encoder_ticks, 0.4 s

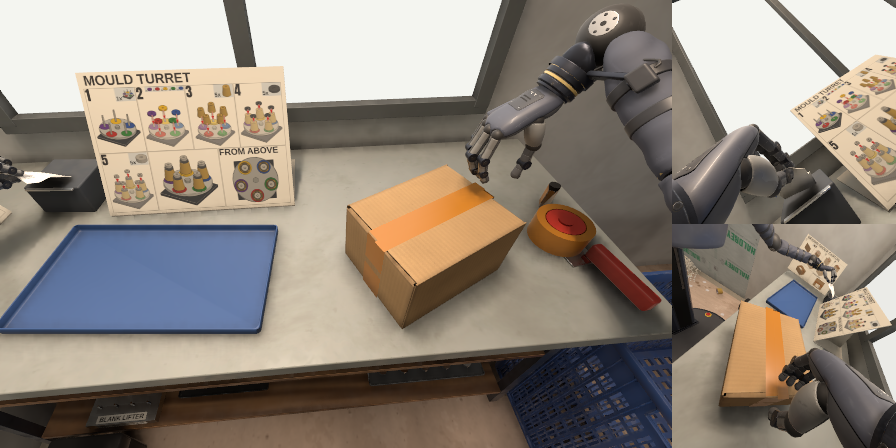R joints 82 34 -53 56 100 -109 -67, 591 -250 962, -10 -8 -99, -12 99 -7, 40, tips 15 19 124, 21 74 126, 4 75 125, -12 75 122, -27 77 109. L joints 9 61 17 61 138 -44 -82, 574 646 927, 81 -15 -57, -56 10 -82, 0, tips 15 -41 124, 21 -51 126, 4 -54 125, -12 -50 121, -28 -51 109. Torso joints 579. Base. Head 4 46. Camera 131 5 1292, 70 4 -72, 6 -100 0
2980,2431,1446,2687,3190,810,1290,40,15,19,124,21,74,126,4,75,125,-12,75,122,-27,77,109,2146,2744,2242,2743,3620,1546,1111,0,15,-41,124,21,-51,126,4,-54,125,-12,-50,121,-28,-51,109,579,0,0,2048,2088,2569

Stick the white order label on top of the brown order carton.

2980,2432,1447,2688,3190,810,1291,41,15,19,124,21,74,126,4,75,125,-12,74,122,-27,77,109,2123,2846,2249,2804,3631,1586,1226,0,17,-46,122,21,-48,123,4,-55,125,-12,-49,122,-28,-51,109,579,0,0,2048,2088,2569
